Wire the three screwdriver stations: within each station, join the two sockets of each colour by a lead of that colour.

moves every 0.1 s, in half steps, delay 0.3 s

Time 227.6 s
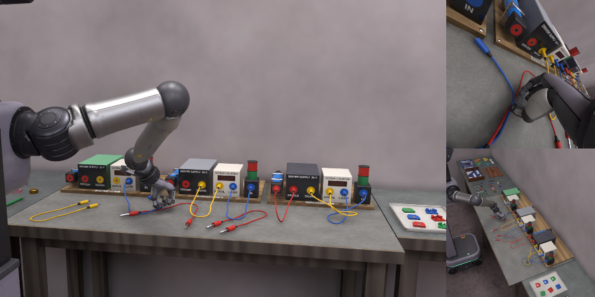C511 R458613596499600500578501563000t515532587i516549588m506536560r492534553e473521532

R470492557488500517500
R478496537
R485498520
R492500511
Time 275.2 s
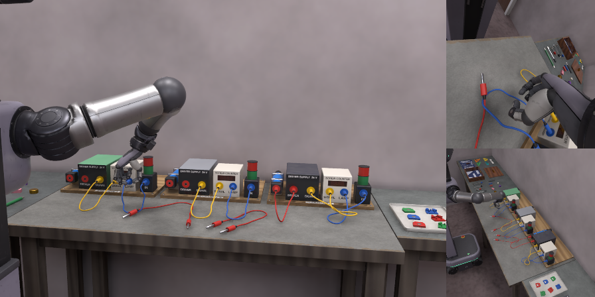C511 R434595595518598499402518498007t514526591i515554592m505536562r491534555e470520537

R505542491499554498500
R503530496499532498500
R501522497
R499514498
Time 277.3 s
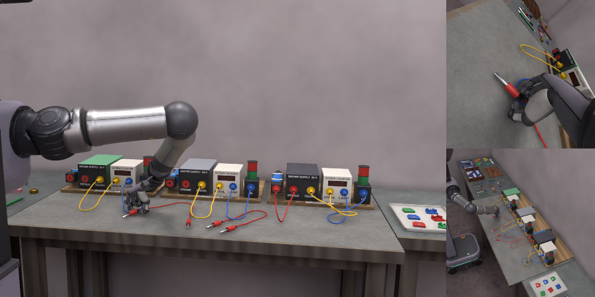C511 R440615588500600500415500552010t514523591i515556592m505536562r491534555e479533517

R497498499t500505500i500495500
R497496499
Ri501495500
Ri501495500
Rt500501500i501495500
Rt500497500i500495500
Rt500496500i500495500
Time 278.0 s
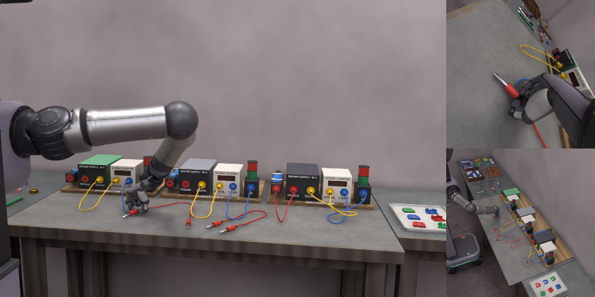C511 R440615587500600500415500552003t515527591i515551592m505536562r491534555e479533517

Rt500499499i500498499
Rt501504499i501497498m500500499r500500499
Rt501510497i501494496m500500498r500500498
Rt501513495i502490494m500500497r500500497
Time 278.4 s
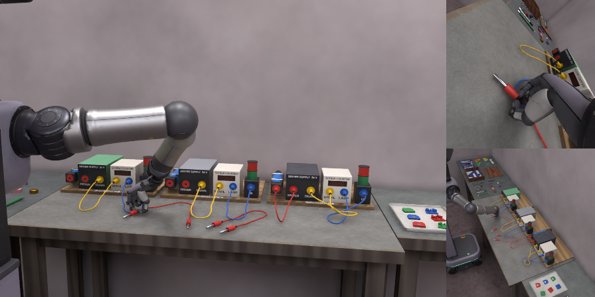C511 R440615587500600500415500552003t514525591i516546592m505536562r491534555e479533517

Rt501512495i502490494m500500497
Ri502490494m500500497r500500498
Rt501511495m500500497r500500498
Ri502489493r500500498
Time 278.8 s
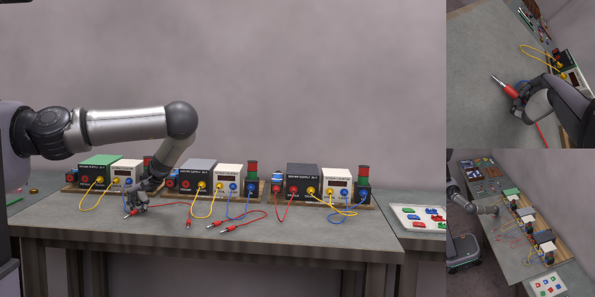C511 R440615587500600500415500552000t515530590i516544591m505536560r491534553e479533517

Rt502512494m500500497r500500498
Rr500501498
hold
Rm500501498r500501498
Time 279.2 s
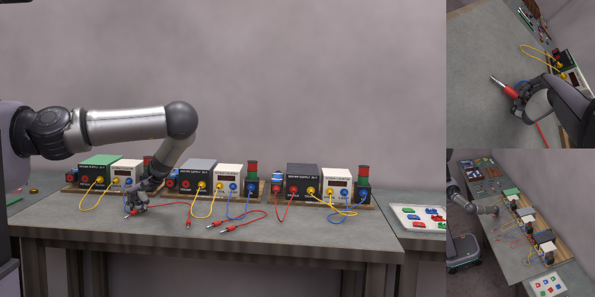C511 R440615587500600500415500552000t514530590i516544591m505536557r491534551e479533517

hold
R498490501500496500500
R498478501500488500500m500501499r500501499
R501464502500468500500
R503452501500440500500
R504446503497410499500
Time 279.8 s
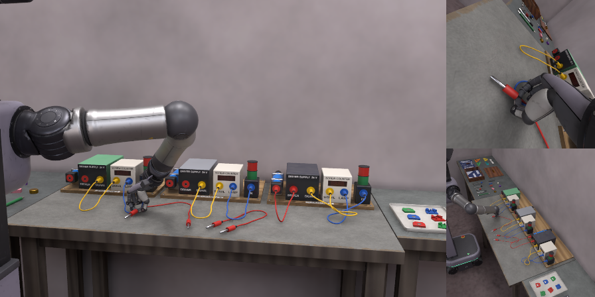C511 R440614587500600500414500551000t515530590i516544591m505537553r491535548e479533517

R507442505496386500500
R509442509496372500500
R513446514496364502500
R519456515496362500500
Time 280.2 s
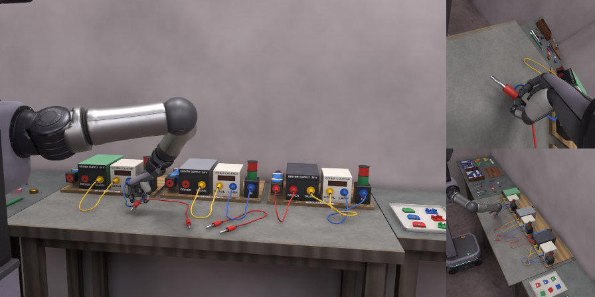C511 R441607588501600500402501518000t515531590i516544591m505538553r491536547e478531520

R525466519496360500500
R530478521496360497500
R534490524496360497500
R535500525498362496500
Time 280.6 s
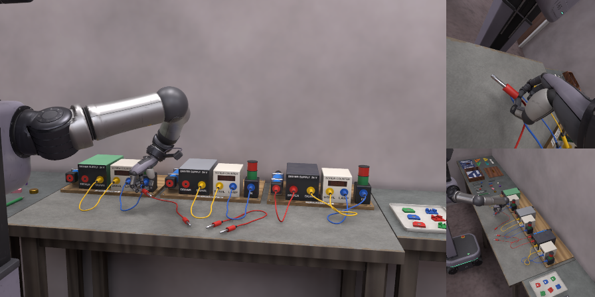C511 R444599590502600498416500445000t515531590i516543591m505538553r491536547e471525538

R534506528497362495500
R531510532500362496500
R526512534500360496500
R524516540503360496500
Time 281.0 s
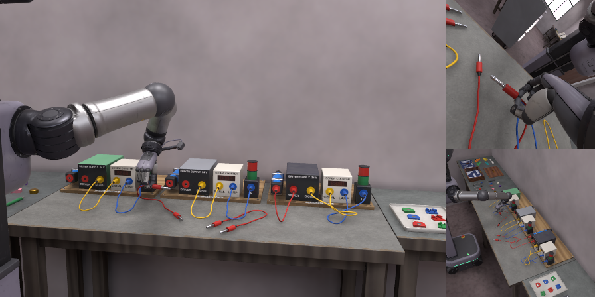C511 R449597594504600499481500402000t515531590i516543591m505538553r491536547e462524551

R520518546503360496500
R518520547503372496500
R514520547503388496500
R509518540503416496500
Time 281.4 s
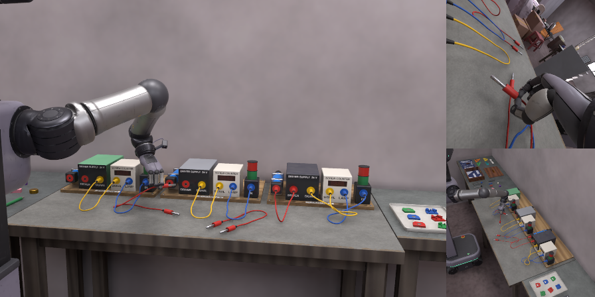C511 R454600600505600504557500418000t515531590i516543591m505538553r491536547e457522556

R504516531502444499500
R502510523502468499500
R501506515
hold
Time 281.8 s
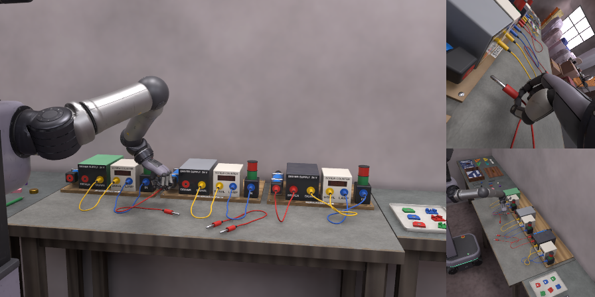C511 R457604608503600508594500465000t515531590i516543591m505538553r491536547e457520554

hold
hold
hold
hold
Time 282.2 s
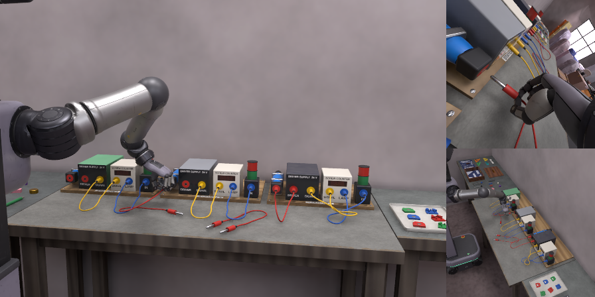C511 R457605611503600508597500475000t515531590i516543591m505538553r491536547e457520555

R500498504503500501500
R499498512504498500500
R501498515
R499498516
R500498518
R501498520
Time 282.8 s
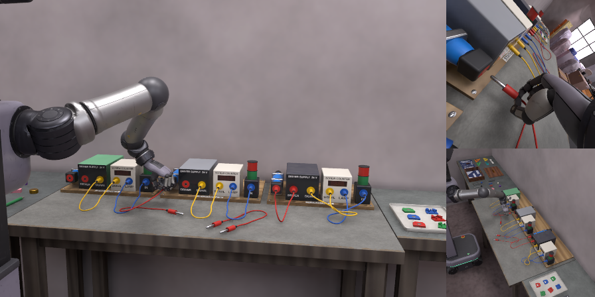C511 R457605611502600510597500475000t515531590i516543591m505538553r491536547e457520555

hold
R500498509
hold
hold
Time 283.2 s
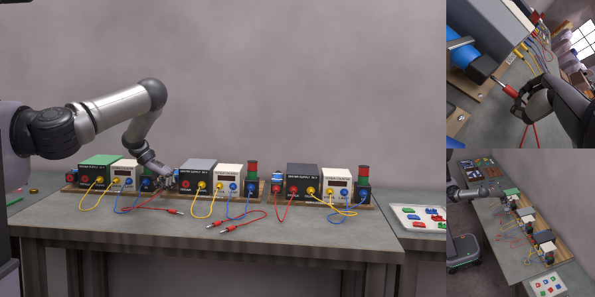C511 R457605614502599510597500475000t515531590i516543591m505538553r491536547e456521556

hold
R500498509t502513493i503487492
R501498520t502515491i503486490
R501498529
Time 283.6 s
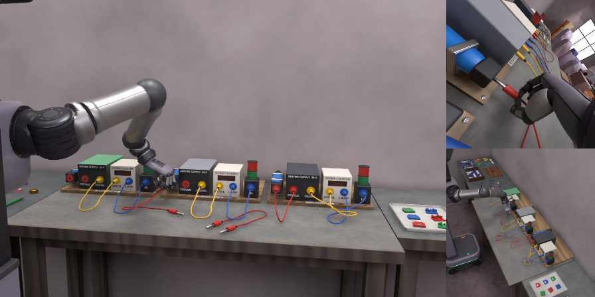C511 R458605616502599510597500475000t515531590i516543591m505538553r491536547e455521557

R501496533t502516491i503486490
R499496534
R497496530
R496496529
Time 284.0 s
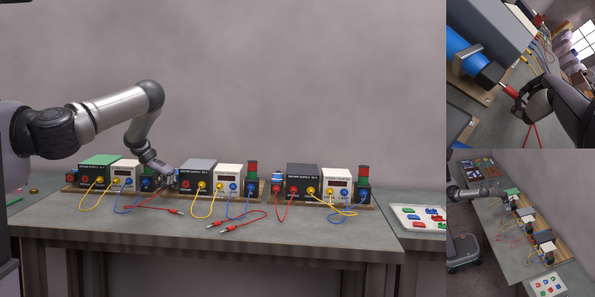C511 R458605619502599510597500475000t514531590i516543591m505538553r491536547e454522558

R495496527
hold
R494496516
hold
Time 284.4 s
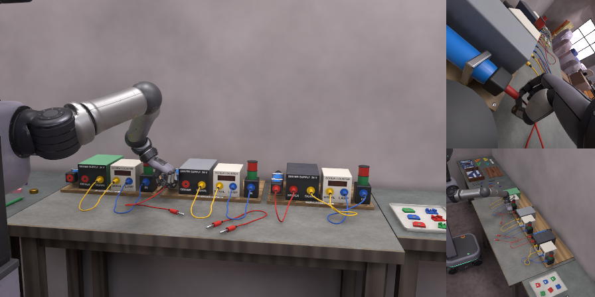C511 R458605622502599510597500475000t513532590i516544592m505538553r491536547e452524561

hold
R497498508
R501498502
R501498497
R500498496
R500498496
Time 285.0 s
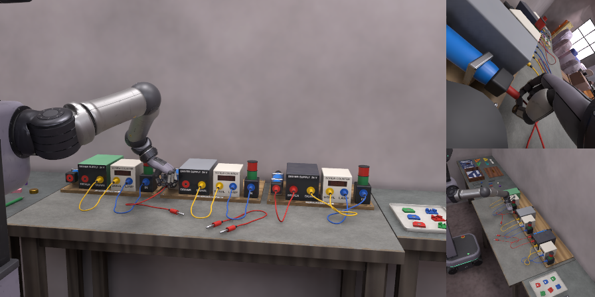C511 R458605622502599510597500475000t512533589i516545592m505538553r491536547e451524561

hold
hold
hold
hold
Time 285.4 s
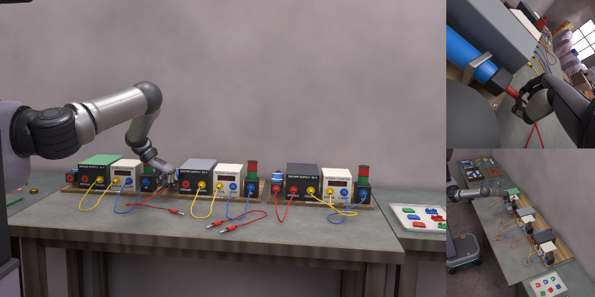C511 R458605622502599511597500475000t513533589i516545592m505538553r491536547e452523560

R499496498t503514492
R499492498t502509495i502490492m500499502r500500501
R499480494500506500500t501498499i500502497m500498506r500499504
R498464487501516502500t501491501i499511499m500500507
R498444474500542504500t500490502i498512500m500501506r500498506
R498438459499566507500t500492501m500500502r500499505
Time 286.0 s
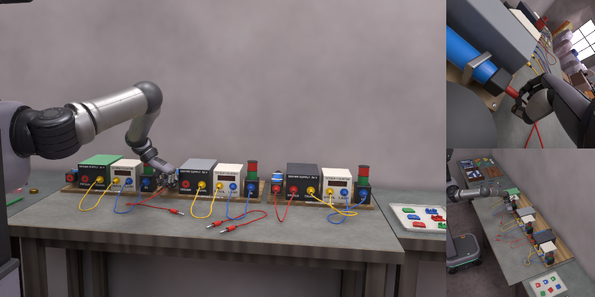C511 R458605622502599510597500475000t514532590i516545592m505537554r491536548e452523560

R500444445501592511500t500497500m500499503
R500456431502606513500i500501500
R501470424504616513500
R501482420506620513500
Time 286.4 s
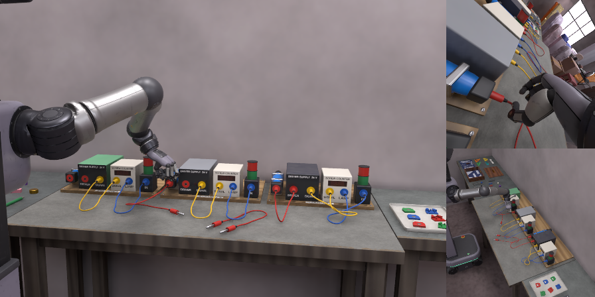C511 R459596617502599510588503452011t514522591i514556592m505537560r491534554e453520559

R501494420508620512500
R501506420509620509500
R501520424511620508500
R501536428512620505500
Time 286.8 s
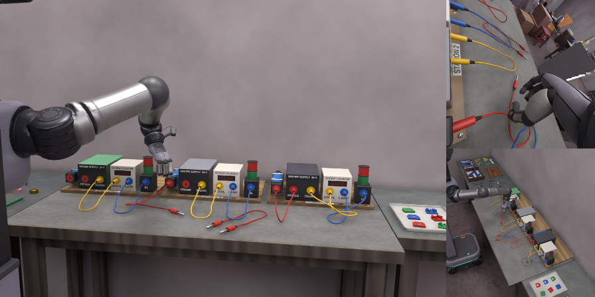C511 R459592605502599512540511409011t514523590i514557591m505536562r491534555e458520554

R499550443511610504500
R499558456508594503500
R498558472507572501500
R497550484504550500500
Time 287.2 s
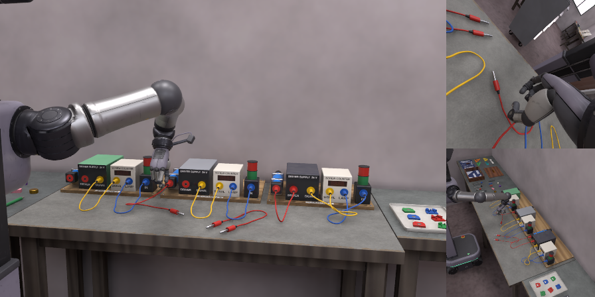C511 R460596593507598516473518405011t514523590i514557591m505536562r491534555e467522543

R496536493504530498500
R496524497502514499500
R497514499
hold
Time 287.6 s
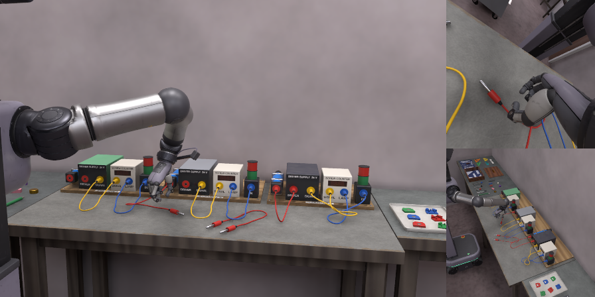C511 R460605589513598516438520424011t514523590i514557591m505536562r491534555e473526536

hold
hold
hold
R512510505489500510500
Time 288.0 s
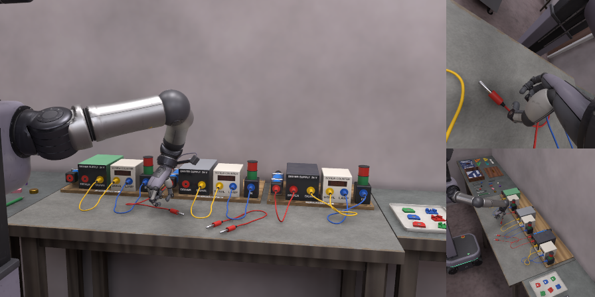C511 R460608588514598516435521427011t514523590i514557591m505536562r491534555e473527535

R521524512479498517500
R526536516473498522500
R521538516477498520500
R512530512485500514500
R504520505493500508500
hold
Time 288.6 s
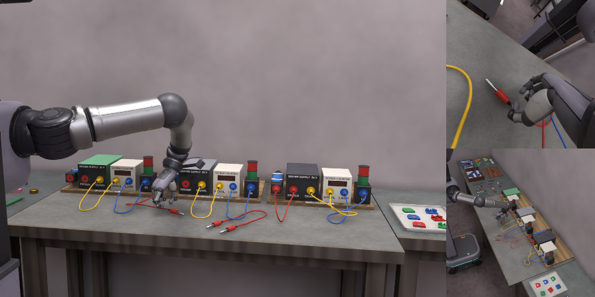C511 R462611590507600507434509425011t514523590i514557591m505536562r491534555e470531542

hold
hold
hold
hold
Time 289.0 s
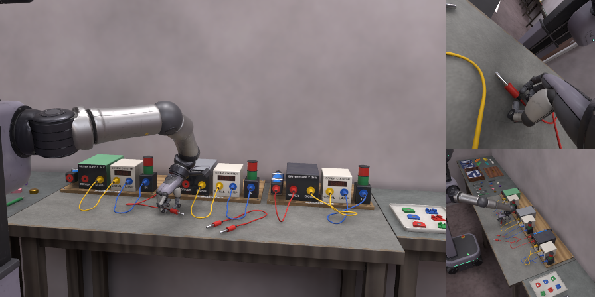C511 R464615591500600500434500425011t514523590i514557591m505536562r491534555e467536548

Rt500505500i500495500
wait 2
Ri500495500
Ri500495500
Rt500501500i500495500
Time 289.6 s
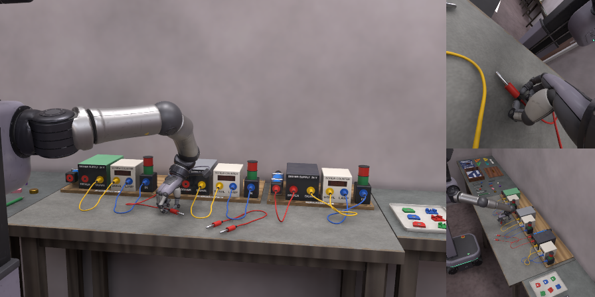C511 R464615591500600500434500425006t514526590i515553592m505536562r491534555e467536548

Rt500502500i500495500
Rt500503500i500495500
Rt500504500i501495500
Rt500501499i500498499
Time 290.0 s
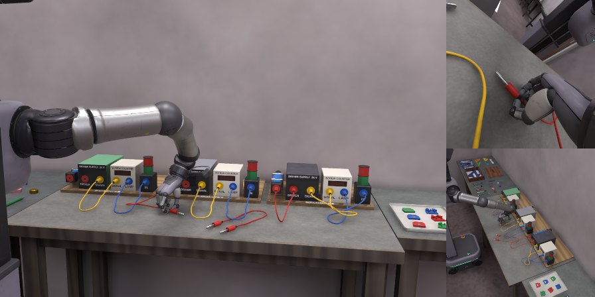C511 R464615591500600500434500425001t514528590i515548592m505536562r491534555e467536548

Rt501507496i501493495m500500498r500500498
Rt502512493i503489492m500500497
Rt502513493i503488492r500500497
Rm500500497
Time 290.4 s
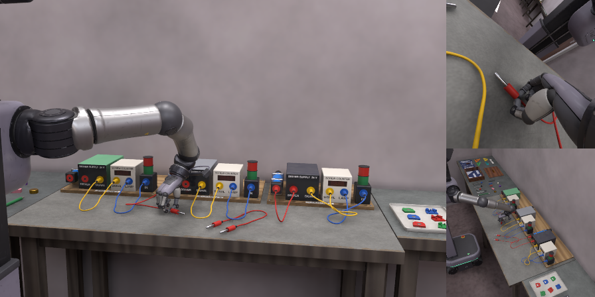C511 R464615591500600500434500425000t514529591i516545593m506536562r491534555e467536548

Rm500500497r500500498
Rr500500498
Rm500500497r500500498
hold
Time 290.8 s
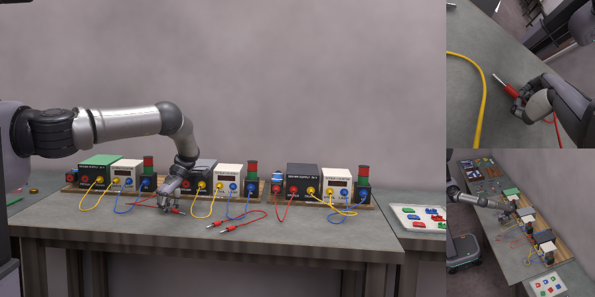C511 R464615591500600500434500425000t514531590i516543591m506536559r491534552e467536548

Rm500500497r500501498
hold
hold
Rm500501499r500501498
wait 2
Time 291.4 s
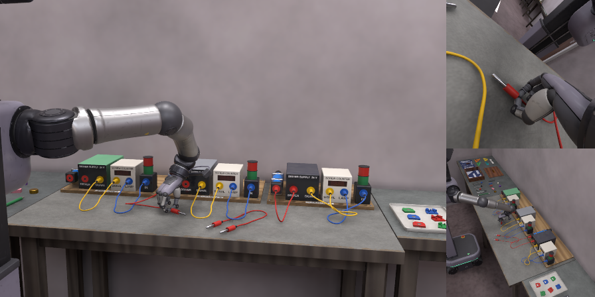C511 R464615591500600500434500425000t514531590i516543591m506536554r491535549e467536548

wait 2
R499484498500492500500
R500470500500482500500
R500454500499456498500
R498444501499432498500
R501438502499404498500
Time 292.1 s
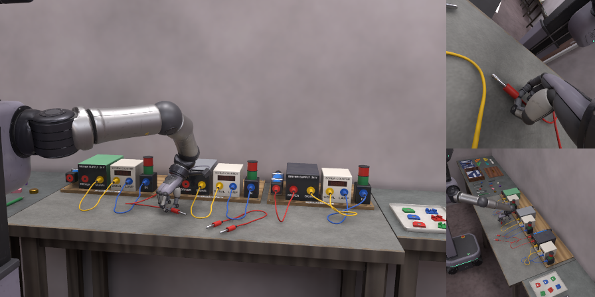C511 R464614591500600500435500424000t514531590i516543591m506537553r491536547e467535548

R504436503499388498500
R511442508498378496500
R516454514500374496500
R519476526500372496500
